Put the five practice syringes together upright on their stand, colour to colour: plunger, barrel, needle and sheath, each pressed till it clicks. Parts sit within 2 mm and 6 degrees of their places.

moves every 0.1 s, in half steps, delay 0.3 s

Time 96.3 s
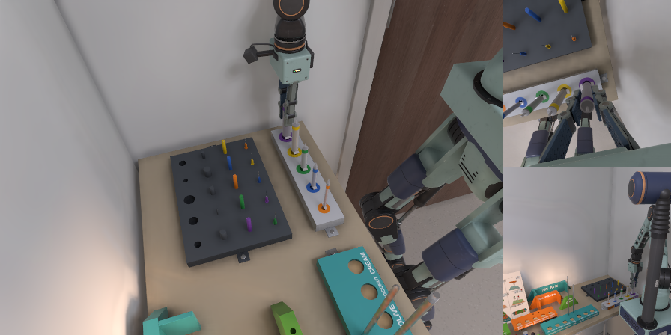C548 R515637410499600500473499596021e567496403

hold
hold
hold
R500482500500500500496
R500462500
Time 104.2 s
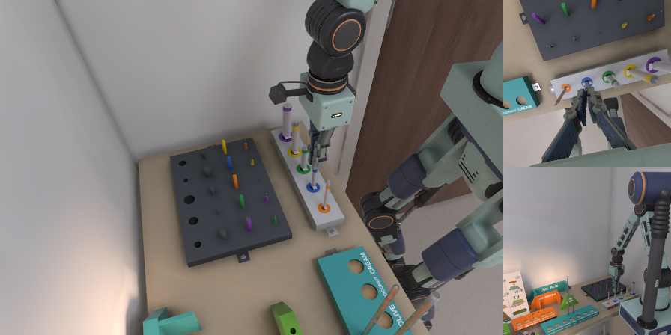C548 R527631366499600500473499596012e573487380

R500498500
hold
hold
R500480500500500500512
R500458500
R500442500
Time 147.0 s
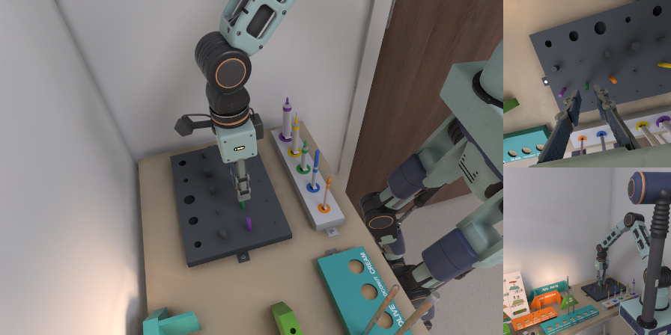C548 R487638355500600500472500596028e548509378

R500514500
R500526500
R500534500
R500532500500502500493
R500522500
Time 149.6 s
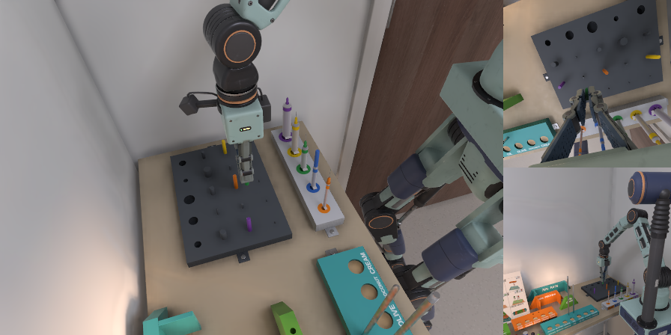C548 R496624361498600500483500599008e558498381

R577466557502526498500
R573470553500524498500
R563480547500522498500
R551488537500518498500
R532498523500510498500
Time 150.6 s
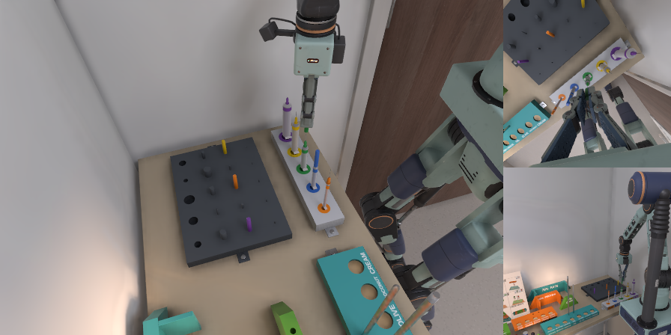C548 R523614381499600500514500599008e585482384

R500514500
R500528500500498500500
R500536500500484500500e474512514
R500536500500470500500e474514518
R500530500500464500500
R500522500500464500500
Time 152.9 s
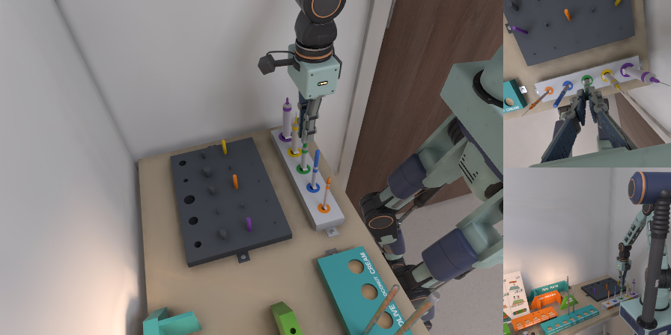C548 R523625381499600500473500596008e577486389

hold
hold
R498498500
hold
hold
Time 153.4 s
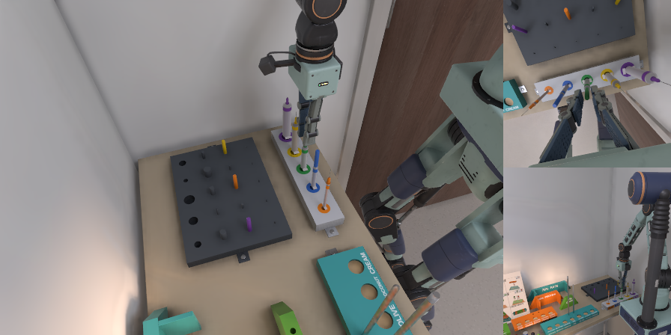C548 R523626381499600500473500596019e577486389

hold
R500484500500500500509
R500466500
R498454498
R490456498
R466476491
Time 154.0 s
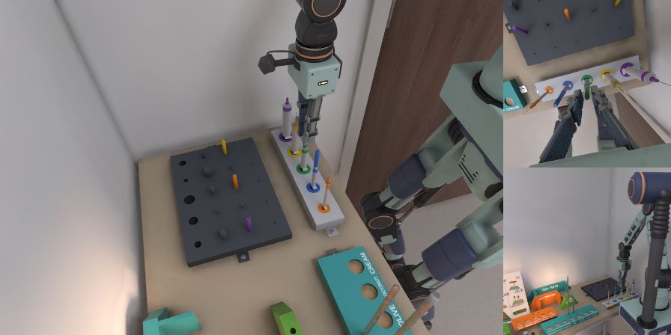C548 R523622381499600500473500596026e580485389

R442502483
R424524477500500498500
R414536476
R414544476
R416548476
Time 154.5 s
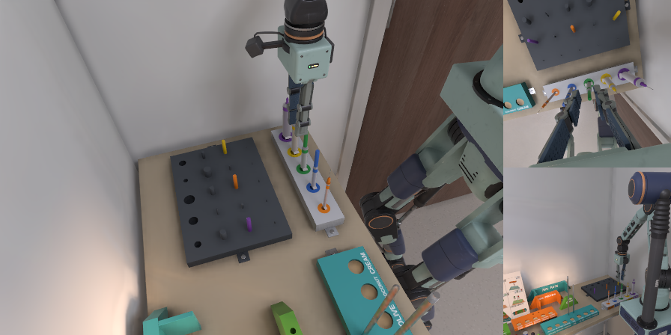C548 R512618378500600500473500596028e575487388

R420550477
R428552479
R442548483
R458542487
R474530494
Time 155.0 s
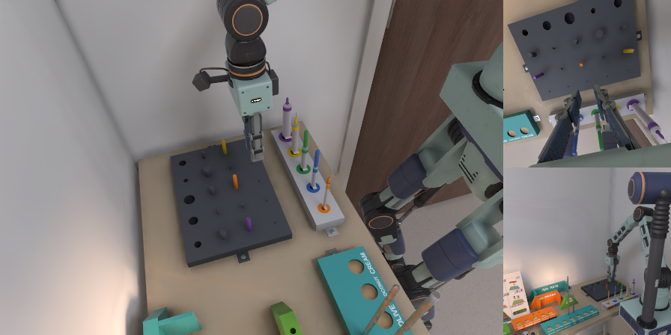C548 R489631371501600500473500596028e554503387

R488520496
R496510498
hold
hold
hold
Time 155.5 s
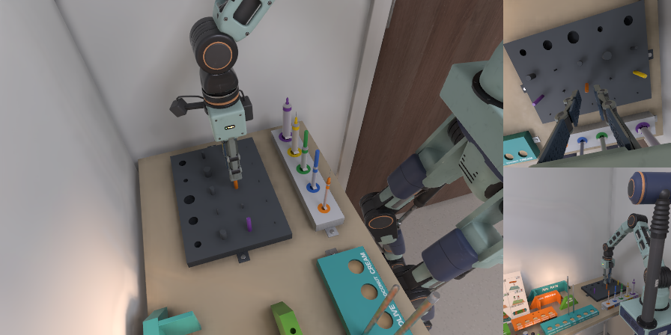C548 R483638369500600500473500596028e547511385

R500512502
R500526502
R500534500e486518506
R500532500500500500493
R500522500
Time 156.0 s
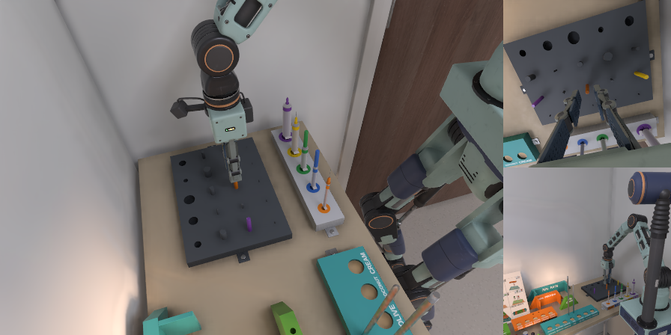C548 R483641370499600500473500596028e546512385

R500510498
R500502500
hold
R500502500500500500479
hold
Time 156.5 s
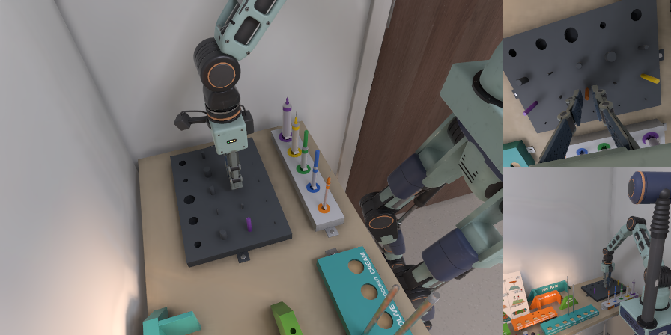C548 R483646370499600500473500596021e544515386

hold
hold
hold
hold
hold
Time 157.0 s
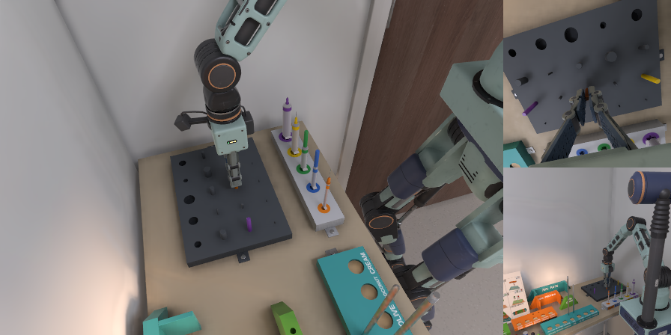C548 R483646370499600500473500596008e544515386

hold
R500482500
R500464500
R500452500
R506448498500502500500
R522448492500506500500
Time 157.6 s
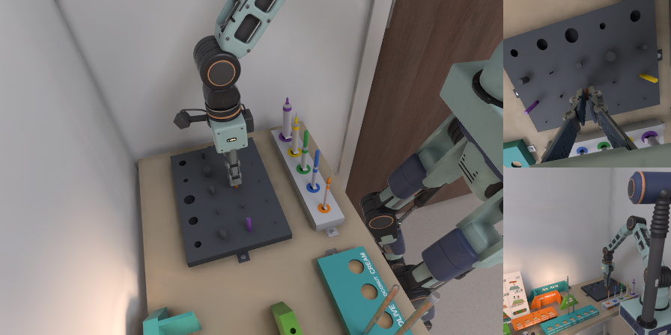C548 R483642370499600500473500596008e546513386

R544450485500510500500
R564450477500516500500
R576450473500518498500
R582452473500520498500
R584454472500520498500
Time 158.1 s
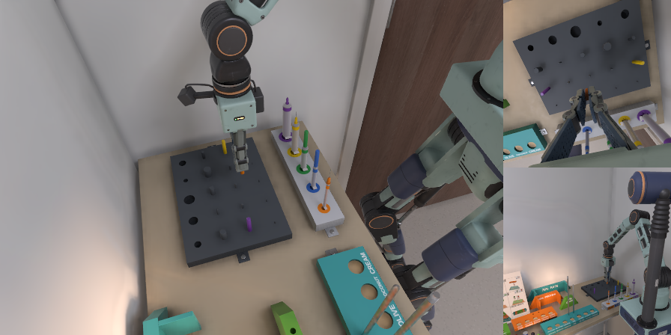C548 R494627365498600500482500598008e556500384

R583454470500520498500
R583458470500522498500
R581464471500522496500
R578470473500520496500
R566478475500516498500
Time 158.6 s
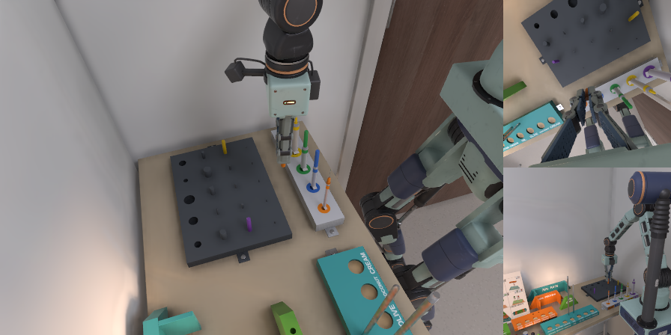C548 R516615357498600500502500600008e576485378

R554488481500512498500
R534500487500508498500
R516508494
R506508498
hold
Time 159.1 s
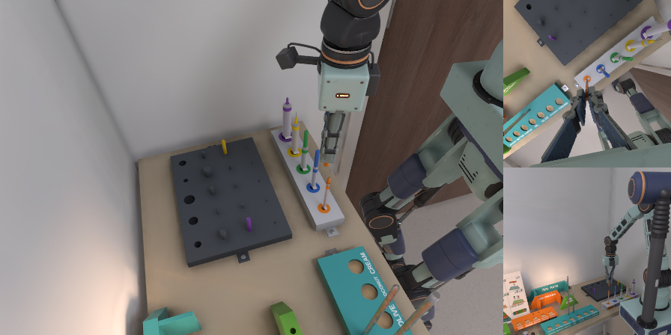C548 R530611352499600501513500599008e590480375

hold
hold
R500512498
R500526498
R500536500498486500500
R500536502498470500500
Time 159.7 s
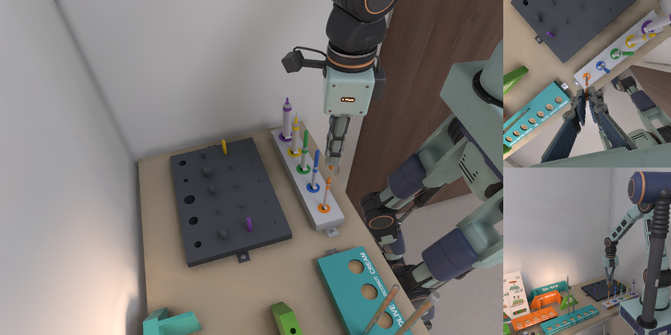C548 R531613352500600500514500599008e588480375

R500530500500464502500
R500522498500464502500
R500512500500464500500
R500506502500466500500
R500504500500478500500
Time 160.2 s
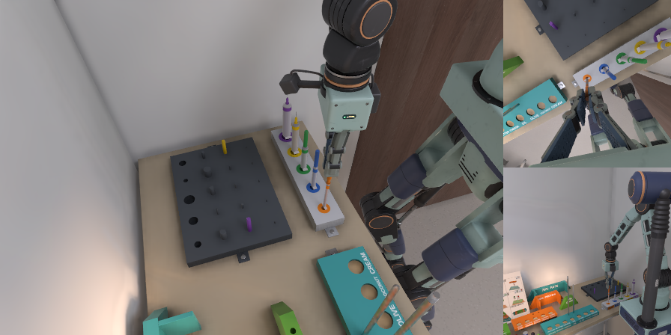C548 R531621352499600500492500600008e582483375

hold
hold
hold
R500506500
R500510500
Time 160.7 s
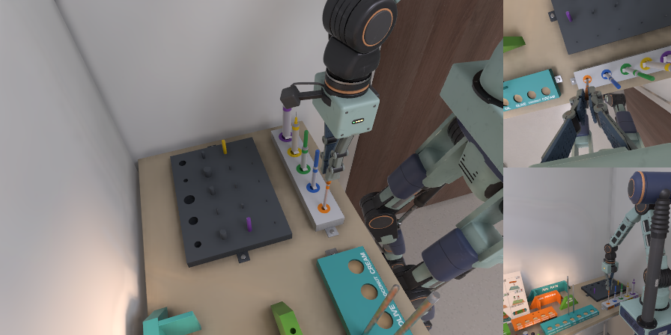C548 R531622352499600500473500596008e581483376

R500512500
R502514500
hold
hold
hold
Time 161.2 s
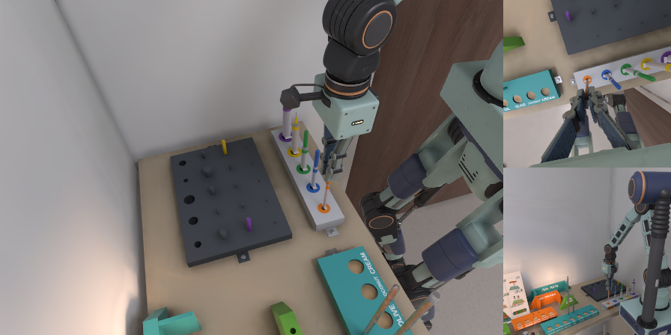C548 R531623352499600500473500596008e580483376

R500508500
R500502500500500498511
hold
hold
hold
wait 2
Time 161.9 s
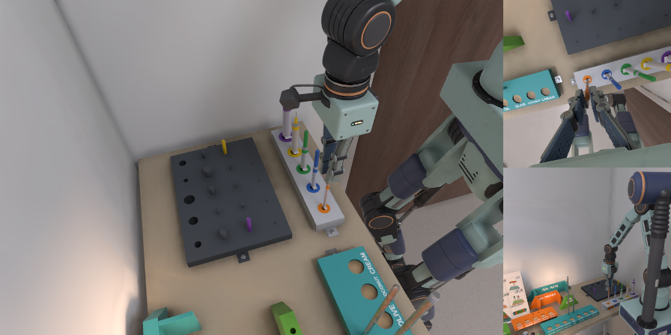C548 R531623352499600500473500596019e580484376

R500480500500500500509
R500460502
R496450504
R488454508
R464474527
R441494547e470514527
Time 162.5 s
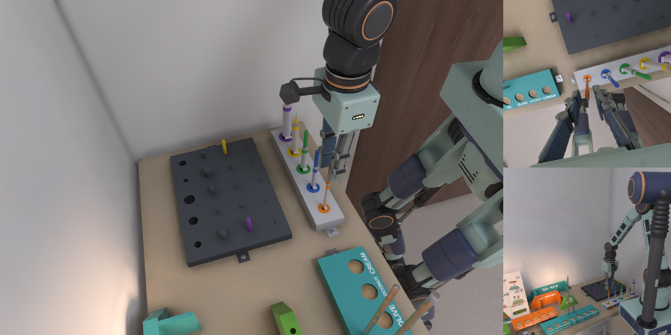C548 R531617352499600500473500596028e586481376

R425512561
R421522565
R421530565
R421534563
R419538563
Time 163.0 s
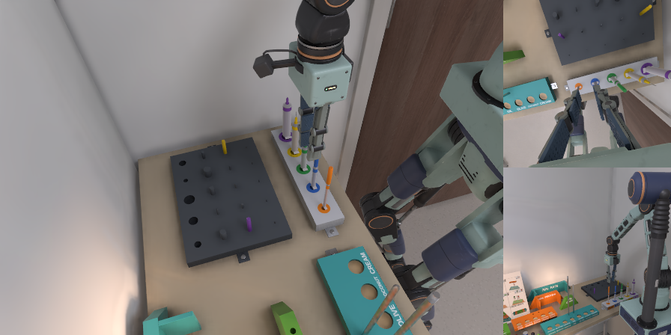C548 R515615365500600500473500596028e578485383

R421538563
R423540563
R423542561
R425544559
R429544557
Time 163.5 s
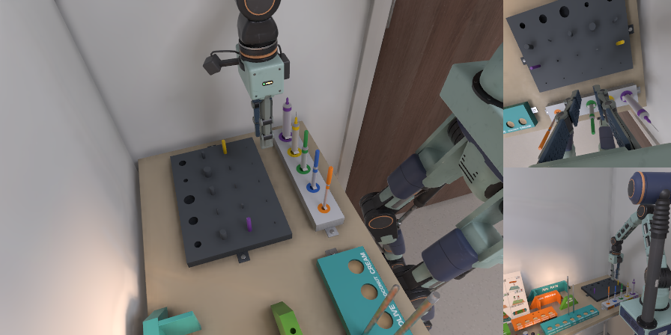C548 R496624381501600500473500596028e560498392

R441540549
R455534537
R470526521
R484518510
R494508504
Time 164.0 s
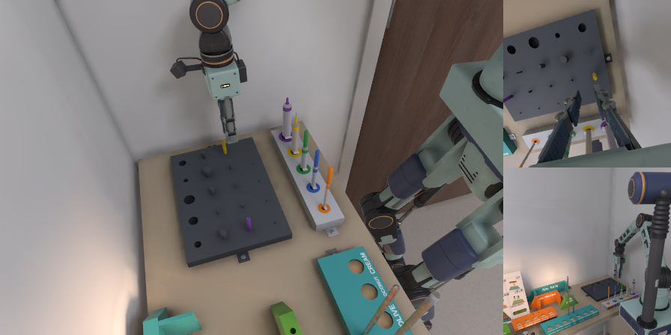C548 R478635396501600500473500596028e548514399

R498502502
hold
hold
R500512500
R500526500
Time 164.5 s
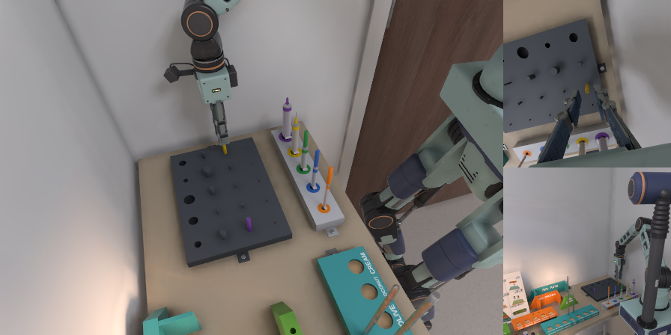C548 R475638399500600500473500596028e546516399

R500534498
R500532498500500500493
R500524500
R500512500
R500504500
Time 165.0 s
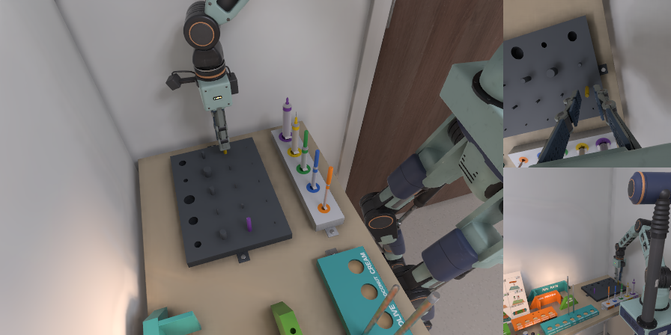C548 R475645399500600500473500596026e544520399

hold
R500500500500500500479
hold
hold
hold
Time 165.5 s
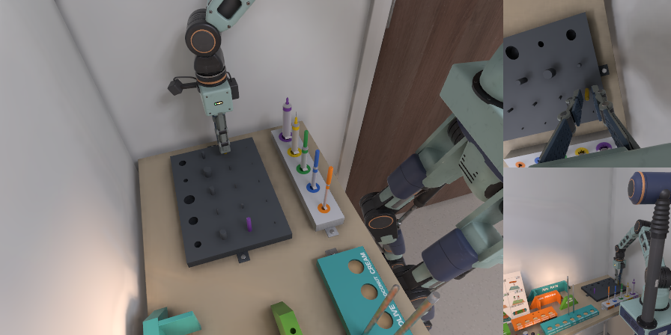C548 R475646399500600500473500596010e543521400

hold
hold
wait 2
R500482500
R500460500
R500440500
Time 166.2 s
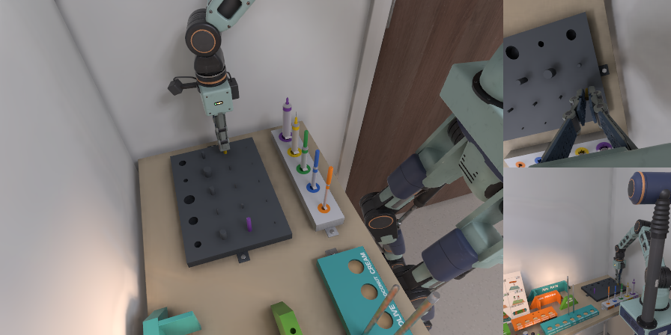C548 R475646399500600500473500596008e543521400

R504432500500502500500
R522432500500506500500
R546438497500512500500
R566440497500518500500e558432497
R582442497500522498500
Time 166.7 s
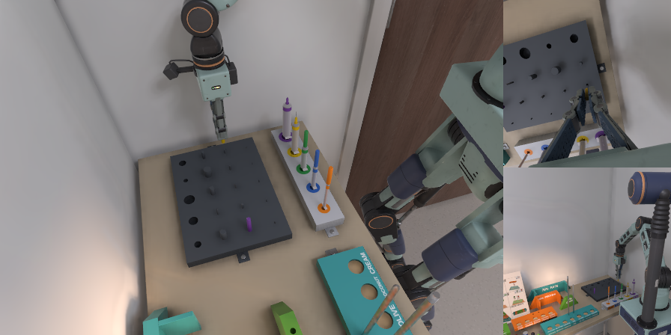C548 R476633398499600500474500597008e550511398

R590448494500524498500
R594452492500526498500
R594456492500526498500
R590462494498524496500
R578472497498522496500
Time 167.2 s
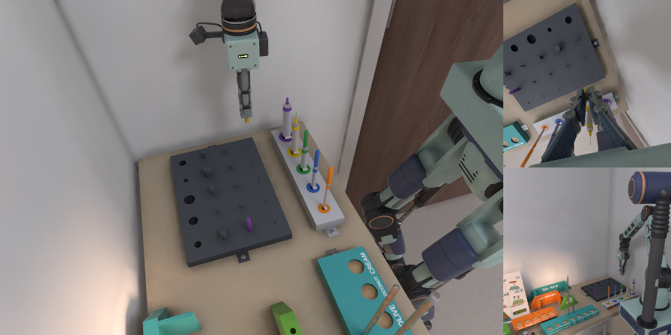C548 R499616397498600501495499600008e569491395

R562482497500518498500
R542494497500512498500
R524502498500506498500
R510504500
hold
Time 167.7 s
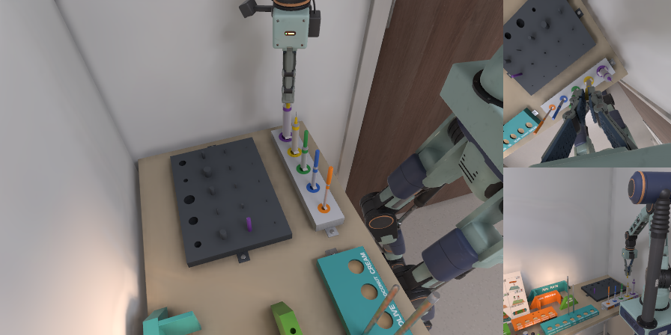C548 R517609396498600501512500599008e585482389

hold
hold
R500514500
R500528500500498500500
R500534500500486500500
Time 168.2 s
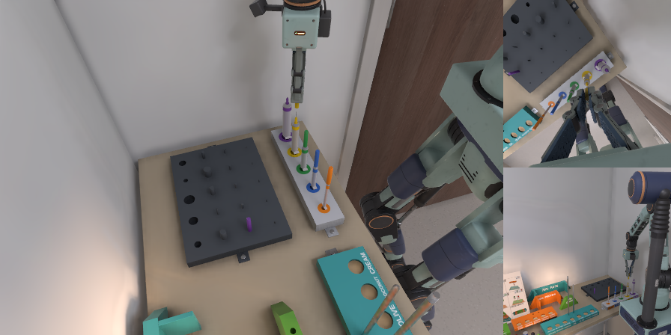C548 R519610396499600500514500599008e586482389

R500536500500470500500
R500530500500464500500
R500524500500464500500
R500512500500464502500
R502504500500466500500
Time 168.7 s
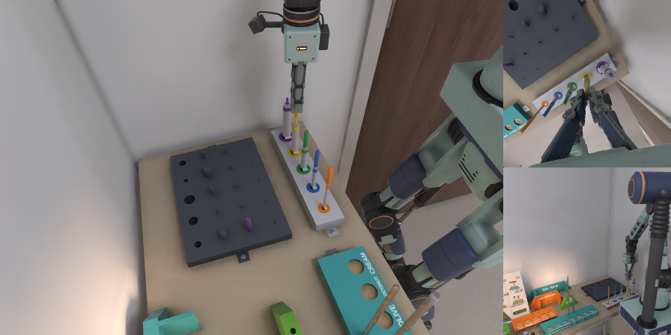C548 R519618395500600500496500600008e580485392

R500500500500478500500
hold
R500500500
hold
hold
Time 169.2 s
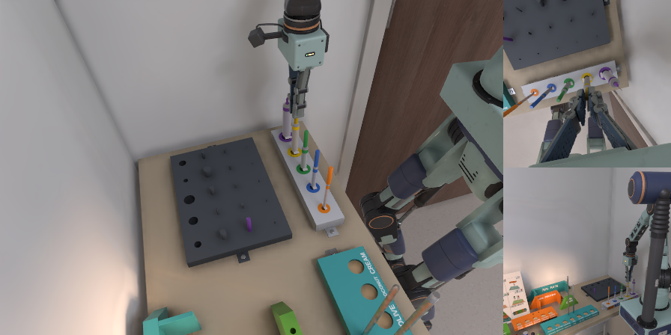C548 R519620396499600500473500596008e579485394

R500504500
R500510500
R500512500
R502516500
hold
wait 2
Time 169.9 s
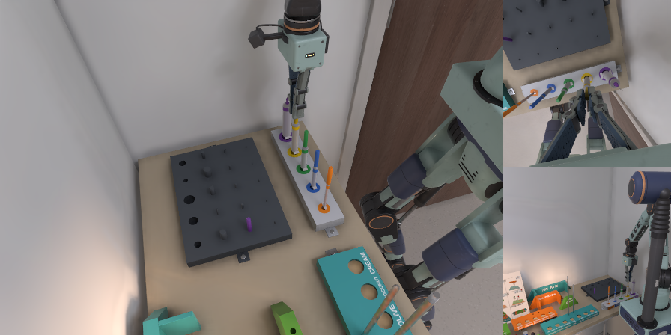C548 R519620396499600500473499596008e579486394

R502508500
R502502500500500498511
hold
R500500500
hold
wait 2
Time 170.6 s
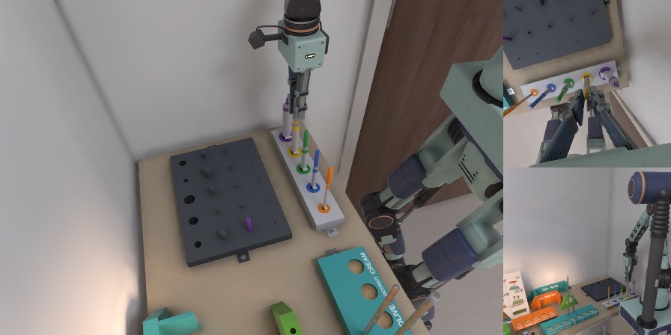C548 R519621396500600500473500596019e579486394

R498480500500500500509
R498460500
R498450494
R494454484
R479476458
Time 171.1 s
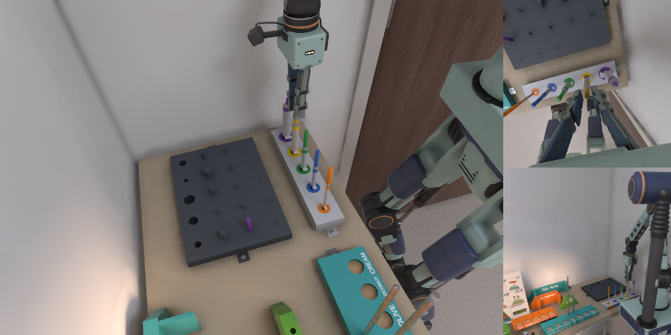C548 R519616396499600500473499596028e582484393

R463500431
R456522415
R454534409e444528487
R454540409
R454544411
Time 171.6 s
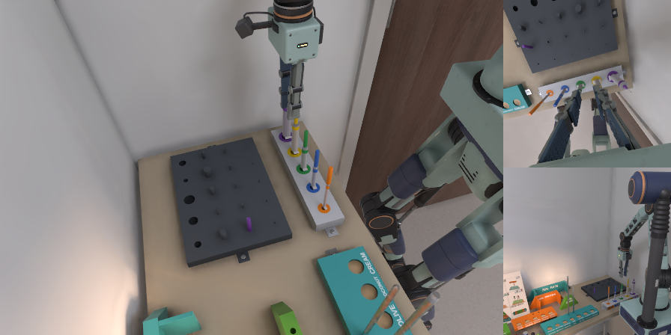C548 R511613379500600501473499596028e579485388

R454548411
R456550413
R458552417
R461554421
R467550435
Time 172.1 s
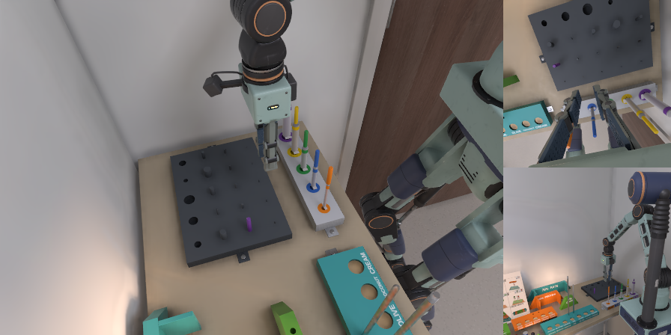C548 R499624357500600501473499596028e561496380

R475544450
R485532470
R492522484
R496510496
R500504500
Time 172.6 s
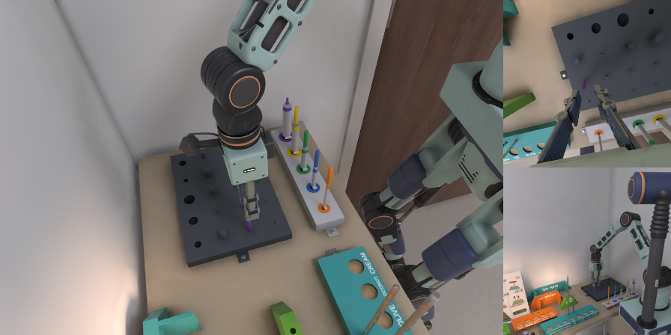C548 R492637341500600501473499596028e549508371

hold
hold
R500512500
R500526500
R500534500
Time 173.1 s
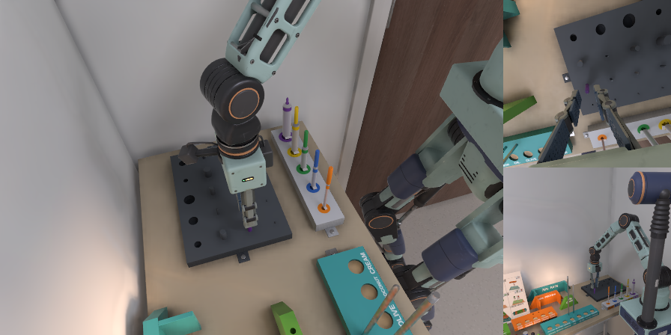C548 R491639340499600500473500596028e548509370

R500532500500500502493
R500522500
R500510500
R500504500
hold
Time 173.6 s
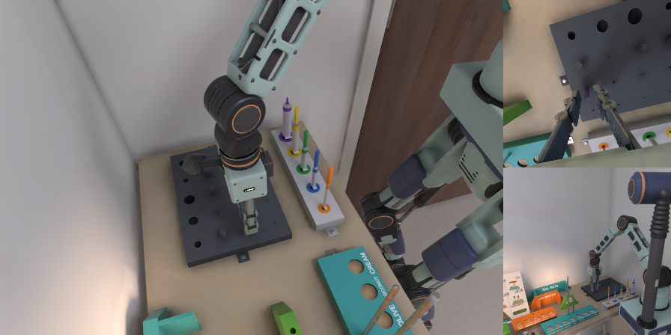C548 R491646340499600500473499596021e546513369

hold
R500500502500500498479
hold
R500500500
hold
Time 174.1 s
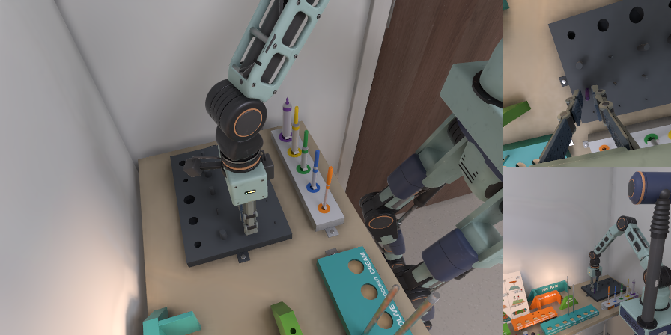C548 R491646341500600500473500596017e545513369

hold
hold
hold
hold
R500482500
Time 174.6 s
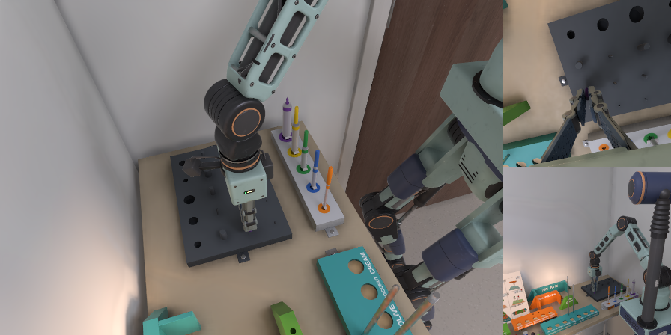C548 R491646341500600500473500596008e545513369

R500464500
R500446500
R500436502
R504438516500502500500
R511448534500506500500
R519454556500510500500
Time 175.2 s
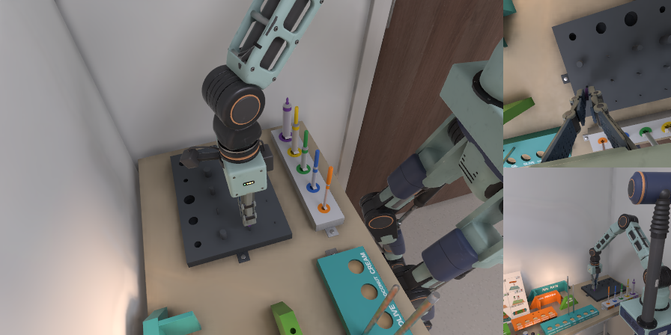C548 R491637341499600500473500596008e550507371

R525454574500514500500
R530454585500514500500
R532458587500514498500
R530462587500516498500
R530464587500516498500
